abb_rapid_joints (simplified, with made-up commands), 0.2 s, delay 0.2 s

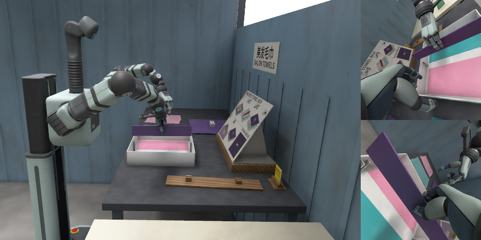R joints 126 20 62 109 19 -13 -81, 438 76 921, 20 12 -97, -3 99 12, 0, tips 13 35 104, 20 44 105, 6 45 105, -9 36 47. L joints 150 64 50 114 54 -27 -80, 449 245 976, 0 0 -100, -65 76 -1, 39, tips 13 -4 105, 13 -75 105, 5 -37 62, -9 -34 56. Torso joints 612. Base. Camera 482 -1243 1329, 3 97 -26, 100 -3 3
T_ROB_R: MoveAbsJ [126.0,19.9,61.5,109.2,18.7,-12.9,-81.5], v10, fine, tool0;
T_ROB_R: g_MoveTo 0.0;
T_ROB_R: Set_thumb [13.0,34.5,103.7];
T_ROB_R: Set_index [20.2,44.4,105.5];
T_ROB_R: Set_middle [5.8,44.9,104.8];
T_ROB_R: Set_ring [-8.6,35.8,47.0];
T_ROB_L: MoveAbsJ [150.1,64.0,50.5,114.0,54.4,-27.3,-79.8], v10, fine, tool0;
T_ROB_L: g_MoveTo 39.1;
T_ROB_L: Set_thumb [12.9,-4.0,104.5];
T_ROB_L: Set_index [13.2,-74.6,105.3];
T_ROB_L: Set_middle [5.3,-36.7,62.5];
T_ROB_L: Set_ring [-8.5,-33.8,55.7];
Set_torso [611.6];
Set_base [0.0,0.0,0.0];

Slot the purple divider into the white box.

T_ROB_R: MoveAbsJ [125.6,19.7,61.3,109.8,18.0,-10.1,-82.2], v20, fine, tool0;
T_ROB_R: Set_thumb [17.6,66.5,83.8];
T_ROB_R: Set_index [14.9,25.5,95.3];
T_ROB_R: Set_middle [3.4,28.7,94.8];
T_ROB_R: Set_ring [-8.6,35.8,46.9];
T_ROB_L: Set_thumb [12.9,-4.2,104.5];
T_ROB_L: Set_index [13.2,-74.8,105.3];
T_ROB_L: Set_middle [5.3,-36.7,62.2];
T_ROB_L: Set_ring [-7.7,-33.8,55.8];
